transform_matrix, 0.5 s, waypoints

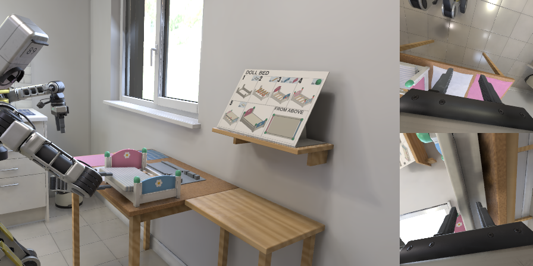R 449 -53 73, 99 0 -10, -10 0 -99, 44. L 348 320 241, 9 0 -100, -1 100 0, 60. Base. Camera -65 -1362 547, 60 78 -18, 80 -60 6
right matrix: 0.000 -0.105 0.994 0.449 -1.000 -0.002 0.000 -0.053 0.002 -0.994 -0.105 0.073; gripper: 0.044
left matrix: -0.996 -0.011 0.087 0.348 -0.011 1.000 0.000 0.320 -0.087 -0.001 -0.996 0.241; gripper: 0.060
base: 0.000 0.000 0.000

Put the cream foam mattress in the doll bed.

right matrix: -0.001 -0.102 0.995 0.439 -1.000 -0.002 -0.001 -0.053 0.002 -0.995 -0.102 0.073
left matrix: -0.995 -0.008 0.097 0.348 -0.008 1.000 -0.001 0.320 -0.097 -0.002 -0.995 0.241
